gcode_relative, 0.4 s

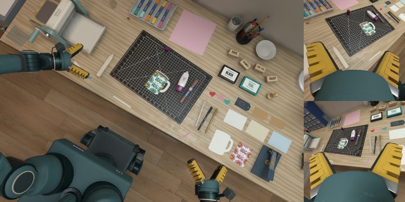R 411 -378 289, 84 36 -41, 24 -92 -30, 87. L 528 227 221, 57 -63 -53, -72 -69 6, 87. Camera 438 -133 984, 10 5 -99, 49 -87 1

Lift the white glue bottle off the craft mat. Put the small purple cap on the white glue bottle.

T1 G91 G1 X71.6 Y29.0 Z-41.4 A2.9 B10.7 C-3.3 S87.0
T2 G91 G1 X66.6 Y-57.8 Z-12.3 A3.8 B4.6 C6.7 S87.0
